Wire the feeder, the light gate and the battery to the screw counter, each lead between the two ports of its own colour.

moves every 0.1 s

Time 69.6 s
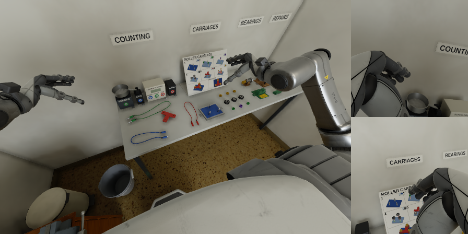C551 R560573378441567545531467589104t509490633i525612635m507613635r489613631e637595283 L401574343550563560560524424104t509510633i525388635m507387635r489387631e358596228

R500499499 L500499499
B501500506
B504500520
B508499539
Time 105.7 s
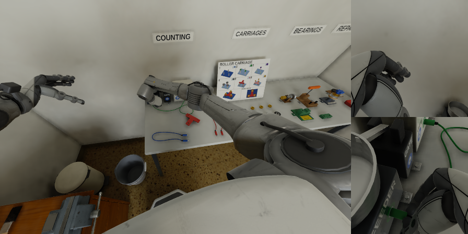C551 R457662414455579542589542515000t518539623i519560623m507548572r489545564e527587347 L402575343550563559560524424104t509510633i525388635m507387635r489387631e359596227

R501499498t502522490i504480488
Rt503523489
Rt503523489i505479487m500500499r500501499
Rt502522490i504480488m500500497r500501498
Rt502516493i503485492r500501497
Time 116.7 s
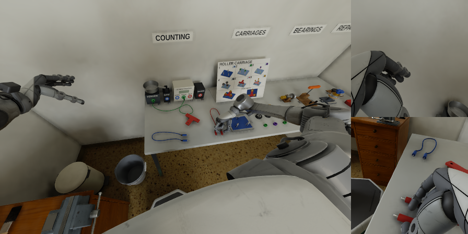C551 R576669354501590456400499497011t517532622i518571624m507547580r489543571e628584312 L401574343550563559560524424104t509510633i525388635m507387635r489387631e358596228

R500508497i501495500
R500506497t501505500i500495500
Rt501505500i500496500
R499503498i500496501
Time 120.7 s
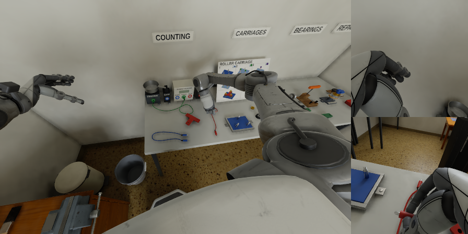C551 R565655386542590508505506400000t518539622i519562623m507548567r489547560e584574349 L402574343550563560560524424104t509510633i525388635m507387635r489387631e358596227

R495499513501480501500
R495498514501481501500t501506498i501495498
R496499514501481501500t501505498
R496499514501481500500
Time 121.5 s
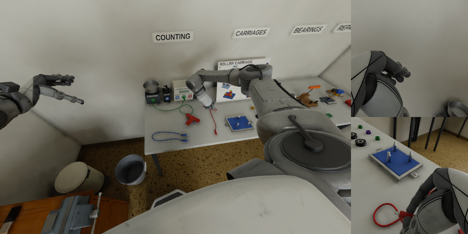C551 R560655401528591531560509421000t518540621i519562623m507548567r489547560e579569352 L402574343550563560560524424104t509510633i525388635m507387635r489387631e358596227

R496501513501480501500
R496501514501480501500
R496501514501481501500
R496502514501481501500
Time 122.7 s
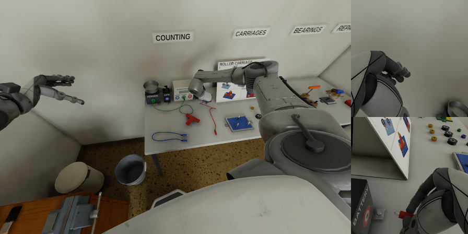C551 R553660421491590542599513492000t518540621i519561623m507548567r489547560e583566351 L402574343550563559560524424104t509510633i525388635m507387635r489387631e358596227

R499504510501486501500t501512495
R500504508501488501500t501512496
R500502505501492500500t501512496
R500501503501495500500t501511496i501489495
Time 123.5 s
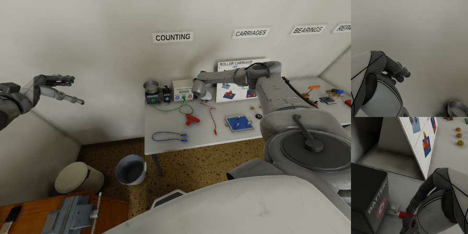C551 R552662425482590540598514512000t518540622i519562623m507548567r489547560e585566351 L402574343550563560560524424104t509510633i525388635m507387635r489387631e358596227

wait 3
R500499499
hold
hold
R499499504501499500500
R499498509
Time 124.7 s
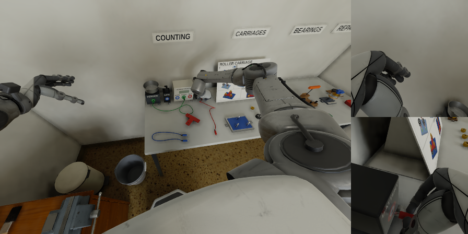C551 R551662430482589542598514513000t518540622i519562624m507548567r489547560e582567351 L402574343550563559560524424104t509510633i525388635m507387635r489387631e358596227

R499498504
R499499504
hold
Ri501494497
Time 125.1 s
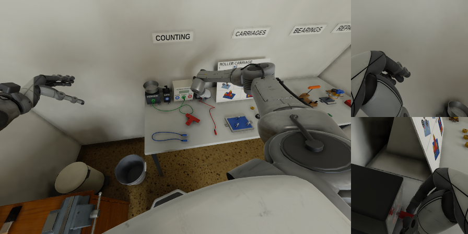C551 R551662432482589542598514513000t518540622i519562624m507548567r489547560e581568352 L401574343550563560560524424104t509510633i525388635m507387635r489387631e358596227

Rt500507498i501492496
Rt501509497i502491495
R500499501t501513496i502488494m500500501r500500501
R499499504t502522490i504479487m500500502
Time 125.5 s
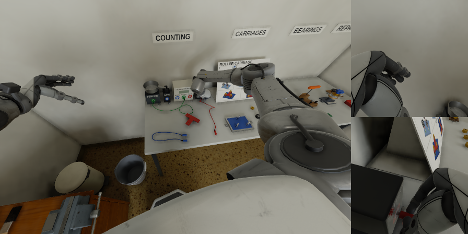C551 R551662432482589542598514513000t518540622i519561623m507548568r489546560e581568352 L401574343550563560560524424104t509510633i525388635m507387635r489387631e358596227

R499500507t504530484i507472480m500500501
R499500509t504530484
R499500510t504531483i506472480
R499499508t504531484
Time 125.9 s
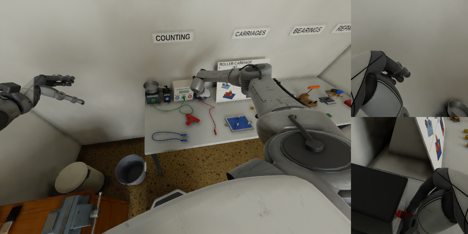C551 R551662435482589542598514513000t518540621i519560622m507548569r489547561e579569353 L401574343550563560560524424104t509510633i525388635m507387635r489387631e358596228

Rt504531484m500501499r500500499
R499500507t504531484
Rt504531484
R499500506t504531484
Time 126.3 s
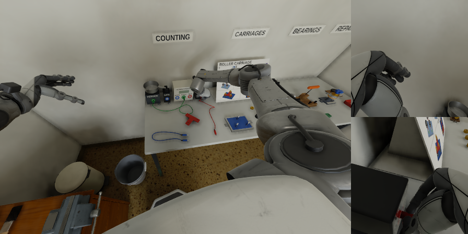C551 R550662435482589542598514513000t518540622i519560622m507549568r489547560e578569353 L401574344550563560560524424104t509510633i525388635m507387635r489387631e358596228

R500499502t504531484
R500499499t504531484
R500499498t504531483
R500499498t504530483
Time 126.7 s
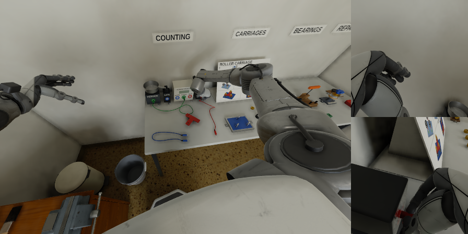C551 R551662434482589542598514513000t518541622i519561622m507549568r489547560e580568352 L401574343550563559560524424104t509510633i525388635m507387635r489387631e358596227

R500499498t504530483
Rt504530483
Rt504529485i506474482
Rt503524489i505478487
Rt502519492i504482490
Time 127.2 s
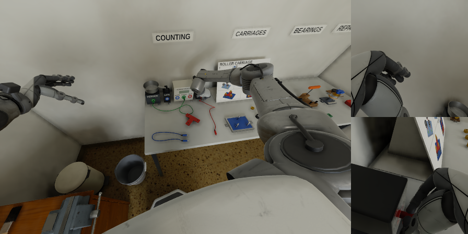C551 R551662434482589542598514513000t518541622i519561623m507549568r489546560e580568352 L401574343550563560560524424104t509510633i525388635m507387635r489387631e358596227

Rt500507497i501493497
Rt500500499i501500500
Rt500499500i500501500
hold
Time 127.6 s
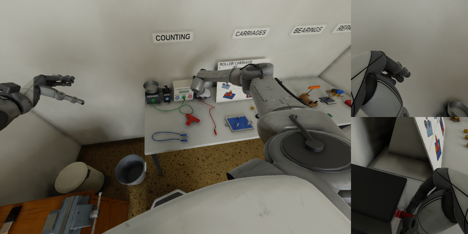C551 R551662434482589542598514513001t518539622i519563623m507549568r489546560e580568352 L401574343550563560560524424104t509510633i525388635m507387635r489387631e358596227

R500499499t500499500i500500499
Rt500497499i500502499
Rt499493500i499507500m500499504r500499503
Rt499493500i499508501m500498507r500499506
Ri499506501m500498508r500499507
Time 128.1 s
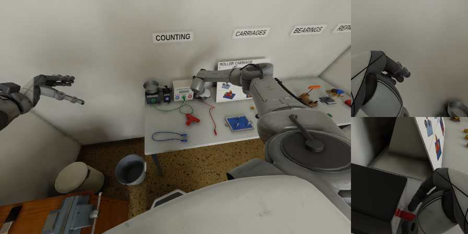C551 R551662434482589542598514513009t517533622i518568623m507548571r489546563e580568352 L402574343550563559560524424104t509510633i525388635m507387635r489387631e358596227

Rt500498500i500502500m500499508r500499506
Rr500499505
Ri500499500m500500504r500498504
hold
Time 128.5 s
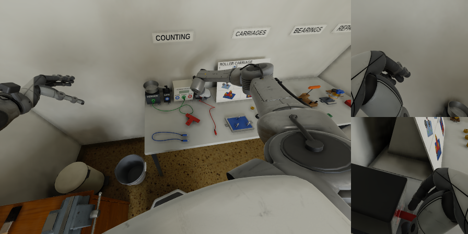C551 R551662434482589542598514513011t517531622i518570623m507547579r489544570e580568352 L402574343550563560560524424104t509510633i525388635m507387635r489387631e358596227

hold
R501491496
R501484492
R502479488500501500500
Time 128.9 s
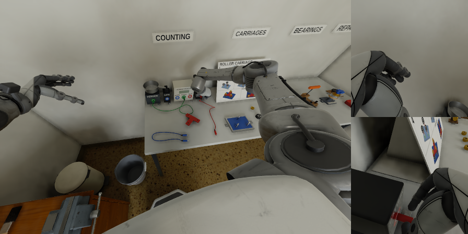C551 R551659432482589542598514513011t517531622i518570623m507547580r489543571e582566351 L402574343550563559560524424104t509510633i525388635m507387635r489387631e358596227

R503481485500504500500
R502486485500510500500
R501491486499515500500
R500495487499518499500
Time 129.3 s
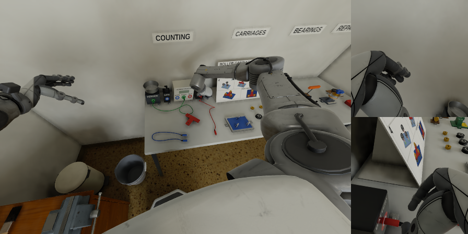C551 R552653426489589544599514497011t517531622i518570623m507547580r489543571e584562352 L401574343550563560560524424104t509510633i525388635m507387635r489387631e358596227

R501497487499520499500
R502497486499520499500
R501497485499520499500
R502497485499520499500
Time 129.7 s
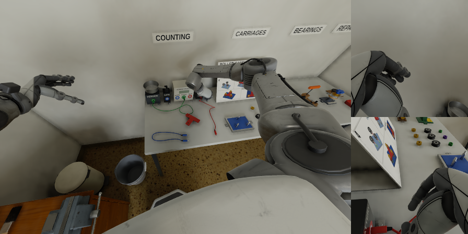C551 R553652421501589545595512472011t517531622i518570623m507547580r489543571e580563353 L402574343550563560560524424104t509510633i525388635m507387635r489387631e358596227

R501498485499519499500
R502498486499519499500
R502497486499519499500
R502497486500519500500
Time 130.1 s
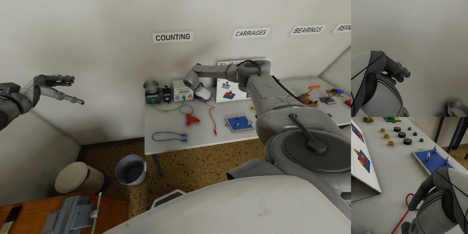C551 R554651415516590541582511444011t517531622i518570623m507547580r489543571e576566353 L402574343550563560560524424104t509510633i525388635m507387635r489387631e358596227

R502497486500520500500
R502497486499520499500
R502498487499519499500
R502498487499519499500
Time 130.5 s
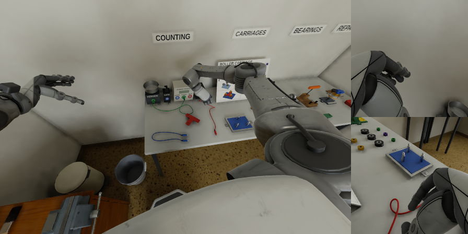C551 R555650410526590535566510425011t517531622i518570623m507547580r489543571e573568354 L402574343550563560560524424104t509510633i525388635m507387635r489387631e358596227

R503498486499520499500
R503498486499520499500
R503499486500519499500
R502499486500519500500
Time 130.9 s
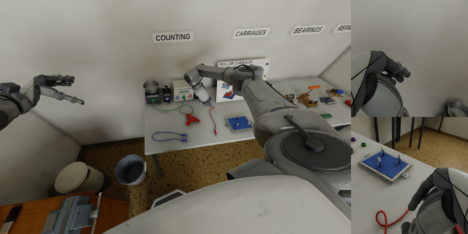C551 R557650403537590524539508408011t517531622i518570623m507547580r489543571e572571353 L402574343550563560560524424104t509510633i525388635m507387635r489387631e358596227

R503499486499519500500
R503500487499519499500
R503500487499519499500
R503500486499519500500e499503500
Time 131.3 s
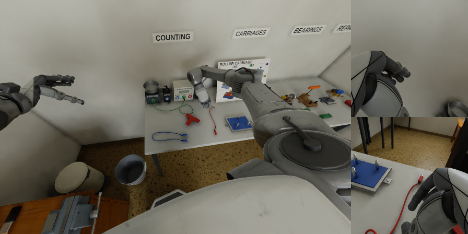C551 R558650397543590511512507401011t517531622i518570623m507547580r489543571e572574353 L402574343550563559560524424104t509510633i525388635m507387635r489387631e358596227

R504500486500520500500
R504500486500520501500
R504501486499519501500
R504502486499519501500
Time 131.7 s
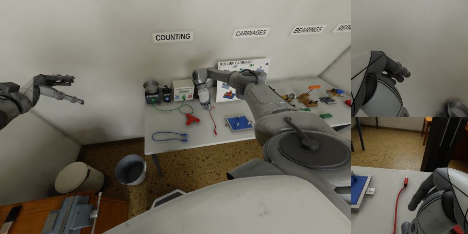C551 R559650392544590498483506402011t517531622i518570623m507547580r489543571e576575351 L402574343550563560560524424104t509510633i525388635m507387635r489387631e358596227

R504501486499519501500
R504502486499519501500
R504502486499520501500
R504502486500520501500
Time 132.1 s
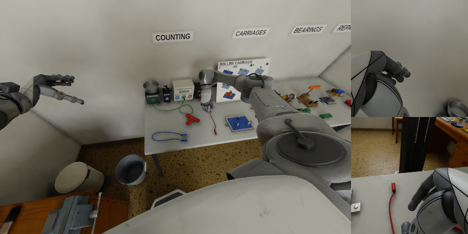C551 R561651386540590485456505410011t517531622i518570623m507547580r489543571e583578349 L402574343550563559560524424104t509510633i525388635m507387635r489387631e358596227

R504502485500519501500
R504503485499519501500
R504503486499520501500
R504504486499520501500
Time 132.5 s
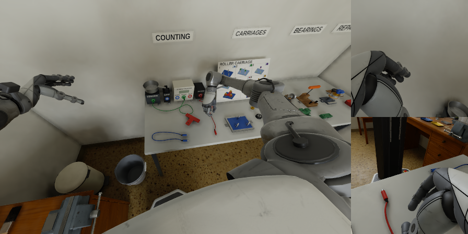C551 R562653380534590473432504426011t517531622i518570623m507547580r489543571e592580344 L401574343550563559560524424104t509510633i525388635m507387635r489387631e358596227

R505503486500519501500
R505503486500519501500
R504503486499519501500
R505504485499520501500
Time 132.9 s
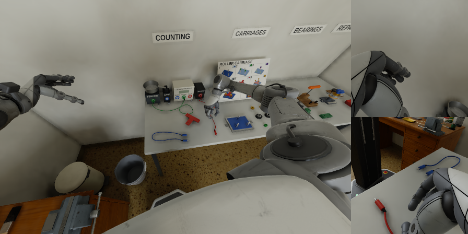C551 R563655374524590464415502448011t517531622i518570623m507547580r489543571e602582337 L401574343550563559560524424104t509510633i525388635m507387635r489387631e358596227

R505504485500520501500
R504503485500519502500
R504503486499519502500
R505503486499519501500
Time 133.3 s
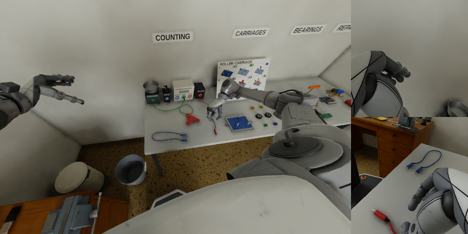C551 R565656368512590458404501474011t517531622i518570623m507547580r489543571e613583329 L401574343550563559560524424104t509510633i525388635m507387635r489387631e358596227

R504503487500517501500
R504502489500514501500
R503502490500511501500
R501501493500508501500
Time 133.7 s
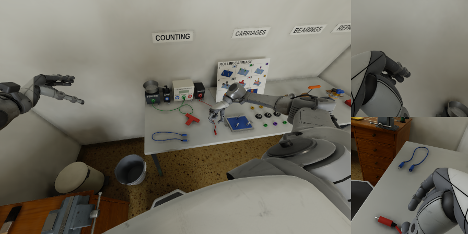C551 R566658365504590457400500491011t517531622i518570623m507547580r489543571e621582321 L401574343550563559560524424104t509510633i525388635m507387635r489387631e358596227

R501501495500506500500
hold
R500499498
hold
hold
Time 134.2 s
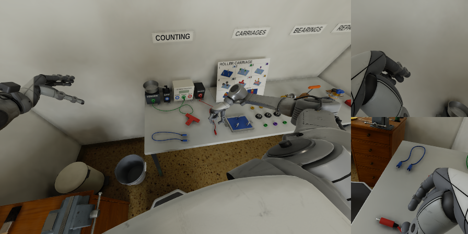C551 R566658364501590456400500497011t517531622i518570623m507547580r489543571e623581319 L401574343550563559560524424104t509510633i525388635m507387635r489387631e358596227

R500505492
R499511485500499500500
R499515480500498500500
R499517479500498500500
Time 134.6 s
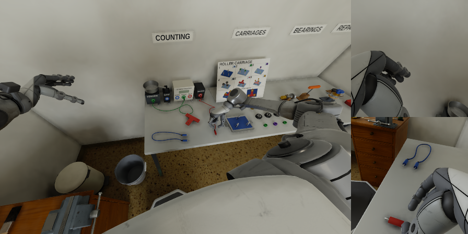C551 R566663358502590456400500495011t517531622i518570623m507547580r489543571e624583317 L401574343550563559560524424104t509510633i525388635m507387635r489387631e358596227

R499517483500498500500
R499516489t500501500i500499500
R500514495t501504500i500496500
R500512497
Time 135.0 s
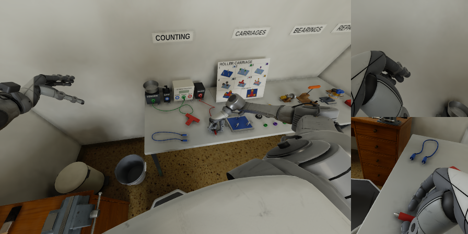C551 R566670354503590456400500494008t517533622i518568623m507547580r489543571e624586315 L401574343550563559560524424104t509510633i525388635m507387635r489387631e358596227

R500507498t500504500i500496500
Rt500504501i500496501
hold
Rt500503501i500496501
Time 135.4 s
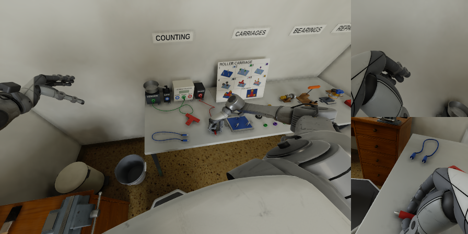C551 R566670355503590456400500494002t517537622i519564623m507547580r489543571e624587316 L401574343550563560560524424104t509510633i525388635m507387635r489387631e358596228

Rt501504500i501496500
Rt501504500i501496500
Rt500502499i500498499
Rt501507498i501494497m500500497r500501498
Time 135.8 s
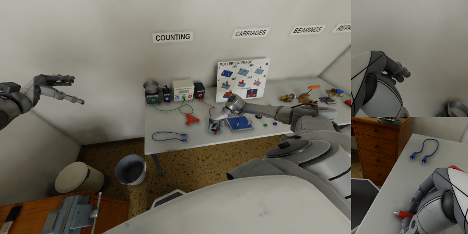C551 R566670355503590456400500494000t518538622i519563623m507547580r489543571e624587316 L401574343550563560560524424104t509510633i525388635m507387635r489387631e358596228

Rt501512496i502489494r500500497
R501502498t501512496i502488495m500500496r500500497
R501500498t501512496m500500497r500500497
R500494498t501511496i501489495m500500497r500500497
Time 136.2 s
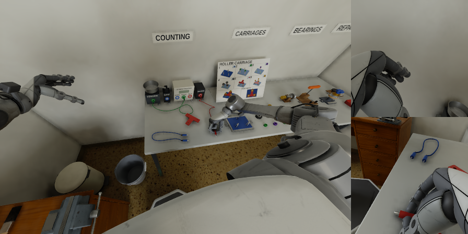C551 R566670354503590456400500493000t518540621i520561623m507547575r489544567e624587315 L401574343550563559560524424104t509510633i525388635m507387635r489387631e358596228

R500486499t501511496m500500497r500500497
R498480502500498500500t500509497i501491496m500500497r500501497
R496481505500494500500t500505499i501495498m500500497r500501497
R494485508500489500500t500504499i501496498m500500497r500501497
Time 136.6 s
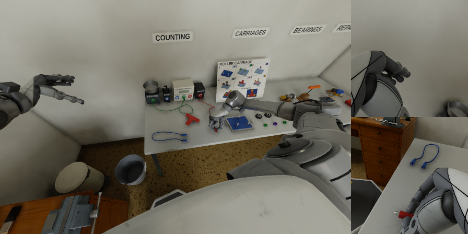C551 R565664355505590457401500490000t518540622i519562623m507547572r489544564e624583317 L401574343550563560560524424104t509510633i525388635m507387635r489387631e358596228

R492490510500484500500t500504499m500500497r500501497
R491492512501481499500t501505498m500501497
R491494512501480499500r500501499
R491494512501480499500t501507498i501494497r500502499
